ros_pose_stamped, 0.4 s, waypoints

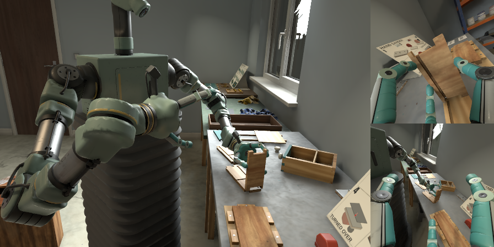R 416 -67 1200, -27 95 -13, 92 21 -34, 142, tips 0 -82 147, 71 41 147, -71 41 147. L 413 308 931, 89 -45 0, -45 -89 3, 77, tips 0 56 146, 35 -23 147, -33 -25 147. Base. Camera 853 -476 1365, -69 65 -31, 68 73 1
right_pose: {position: {x: 0.4157, y: -0.0674, z: 1.2004}, orientation: {x: -0.553, y: -0.511, z: -0.299, w: 0.586}}
right_gripper: {position: 0.1421}
right_thumb: {thumb_x: 0.0000, thumb_y: -0.0818, thumb_z: 0.1467}
right_index: {index_x: 0.0707, index_y: 0.0408, index_z: 0.1467}
right_middle: {middle_x: -0.0707, middle_y: 0.0408, middle_z: 0.1467}
left_pose: {position: {x: 0.4133, y: 0.3085, z: 0.9306}, orientation: {x: 0.691, y: -0.157, z: 0.684, w: 0.174}}
left_gripper: {position: 0.0766}
left_thumb: {thumb_x: 0.0000, thumb_y: 0.0557, thumb_z: 0.1464}
left_index: {index_x: 0.0345, index_y: -0.0232, index_z: 0.1470}
left_middle: {middle_x: -0.0329, middle_y: -0.0255, middle_z: 0.1473}
base: {forward: 0.0000, left: 0.0000, turn_left: 0.000}

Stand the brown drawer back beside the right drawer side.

right_pose: {position: {x: 0.4156, y: -0.0675, z: 1.2004}, orientation: {x: -0.553, y: -0.511, z: -0.300, w: 0.586}}
left_pose: {position: {x: 0.4133, y: 0.3085, z: 0.9206}, orientation: {x: 0.688, y: -0.160, z: 0.687, w: 0.168}}
left_gripper: {position: 0.0626}
left_thumb: {thumb_x: 0.0000, thumb_y: 0.0327, thumb_z: 0.1436}
left_index: {index_x: 0.0248, index_y: -0.0051, index_z: 0.1430}
left_middle: {middle_x: -0.0260, middle_y: -0.0128, middle_z: 0.1453}
base: {forward: -0.0002, left: 0.0000, turn_left: 0.000}
